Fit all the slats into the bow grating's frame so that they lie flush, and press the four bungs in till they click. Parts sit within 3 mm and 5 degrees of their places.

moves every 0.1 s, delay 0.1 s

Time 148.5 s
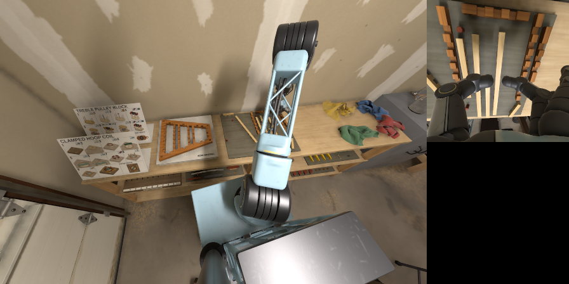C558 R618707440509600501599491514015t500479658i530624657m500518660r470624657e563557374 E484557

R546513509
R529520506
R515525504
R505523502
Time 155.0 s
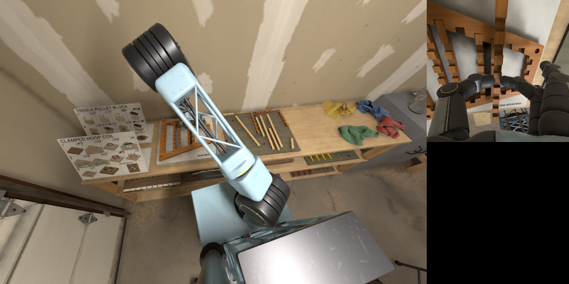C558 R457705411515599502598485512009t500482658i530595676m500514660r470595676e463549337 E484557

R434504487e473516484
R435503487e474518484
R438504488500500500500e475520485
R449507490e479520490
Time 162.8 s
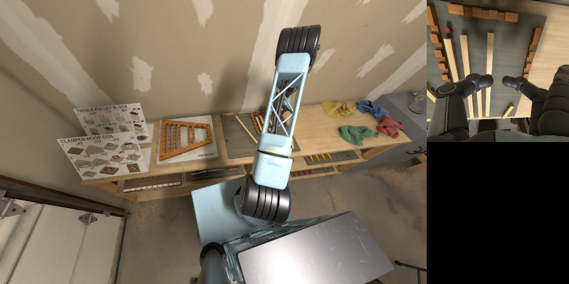C558 R625708442509600502598491515016t500479658i530622659m500519660r470624657e565559375 E484557

R553508510
R541514507501500498500
R525521504
R513524503
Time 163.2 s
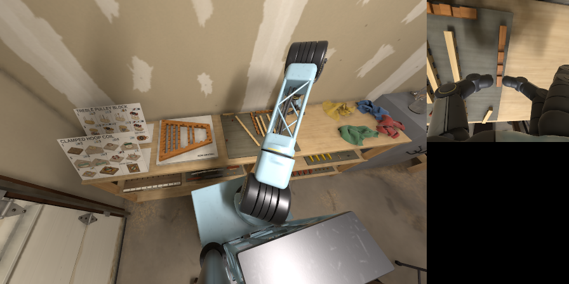C558 R646712446510599502598490515016t500479658i530622659m500519660r470624657e578570377 E484557

R504522501
R500516500
R499508500e504504500
R499503500500500500500
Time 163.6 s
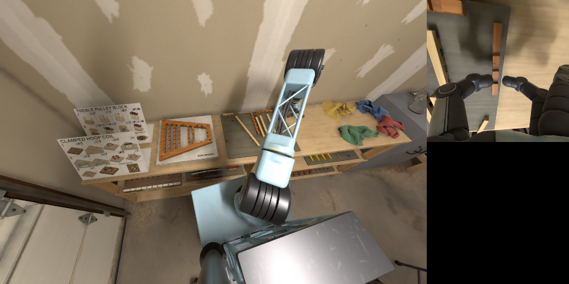C558 R648720446511599502598489515016t500479658i530622659m500519660r470624657e582577379 E484557

R500500500
hold
hold
R500503499
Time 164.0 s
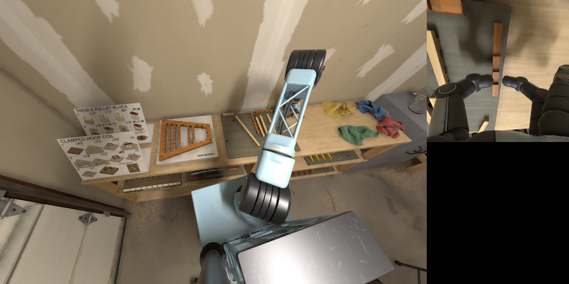C558 R648720446511599502598489515016t500479658i530622659m500519660r470624657e583577379 E484557

R499507499
R498511500
R499510500
R500508500500501500500
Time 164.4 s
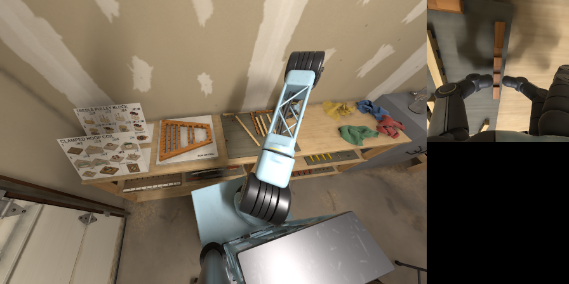C558 R647724446511599502598489515016t500479658i530622659m500519660r470624657e583578379 E484557

R500505500
R500503500
hold
Rt500502500i500503498m500498500
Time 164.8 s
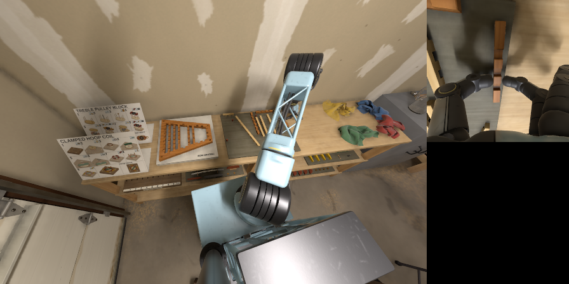C558 R648726446511599502598489514016t500479658i530622659m500519660r470624657e583580380 E484557

Rt500505500m500495500
R499500500m500495500
Rt500504500m500495500
Rt500504500m500498500
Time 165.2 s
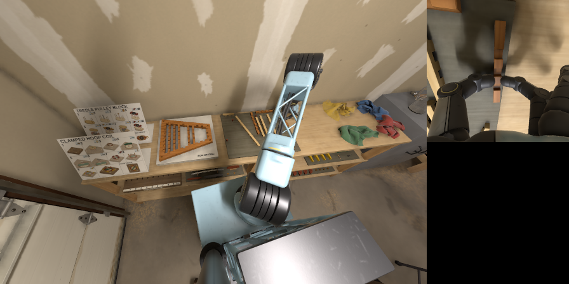C558 R647726446511599502598489514009t500483658i530624657m500515661r470624657e583580380 E484557

Rt500500499i500499501m500497498r500499501
Rt500501498i500495505m500494496r500496504
Ri500493506r500494505
Rt500503498i500493506m500493497r500492506
Rt500504498i500493506r500492506
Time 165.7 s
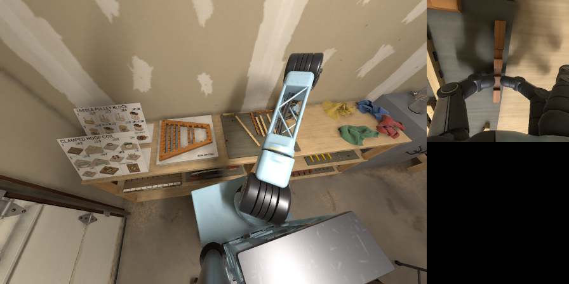C558 R647726446511599502598489514009t500482658i530621660m500514660r470621660e583580380 E484557

Rt500505498i500492506m500492497r500492506
Ri500492506m500492496r500492505
Rr500492505
R500499500i500494504r500492505
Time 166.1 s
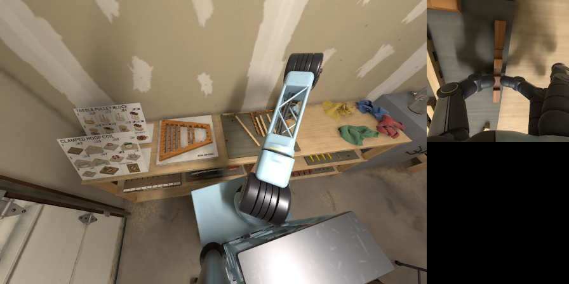C558 R647726446511599502598489514009t500482658i530612667m500514660r470612667e583580380 E484557

R500493500r500492505
R500484500t500505497r500492505
R499472499i500497502r500491504
R496464498
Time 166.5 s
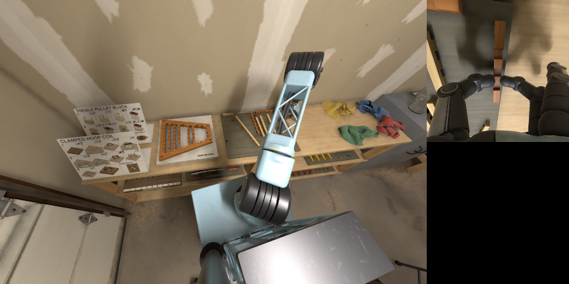C558 R647723446511599502598489514009t500482658i530607671m500514660r470602673e583578379 E484557

R484463496i500498501r500495502
R470468494
R453479490
R442489486499500499500i500498501
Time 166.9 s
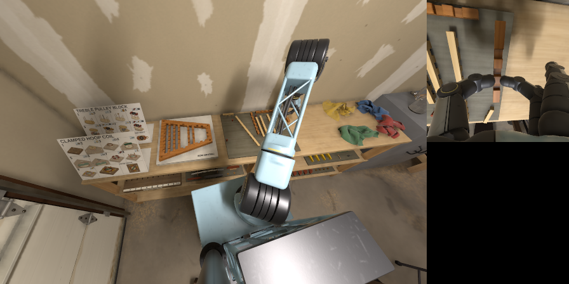C558 R641709445511599502598489514009t500482658i530604673m500514660r470595676e576566376 E484557

R435495483
R434495483
R435496483i500498501
R435497484499500500500
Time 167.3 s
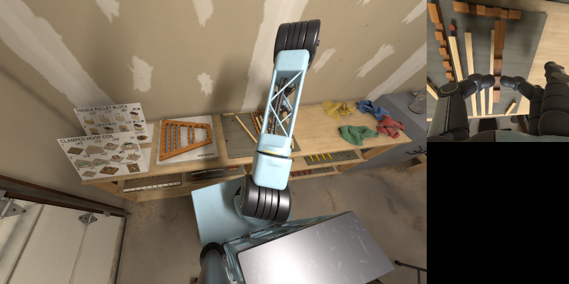C558 R616705438512599502598488514009t500482658i530602673m500514660r470595676e560554373 E484557

R434497484499500499500
R434496484i500498501
R434497483
R434498483
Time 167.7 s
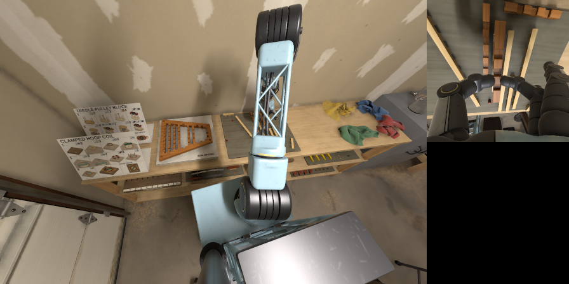C558 R589704432513599502598487514009t500482658i530601674m500514660r470595676e541546369 E484557

R434498484500501500500
R435499484
R435499483499500499500
R435500483
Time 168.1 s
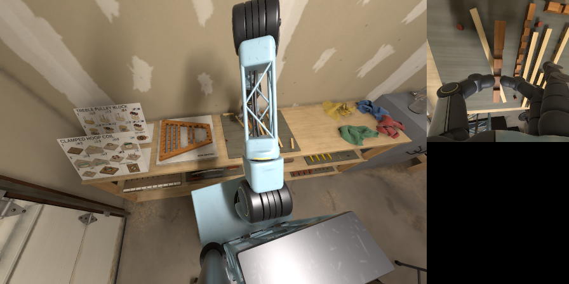C558 R558703425513599503598487513009t500482658i530600674m500514660r470595676e518540362 E484557

R434501484
R435501483
R435502484500500500500
R435503483e460500481
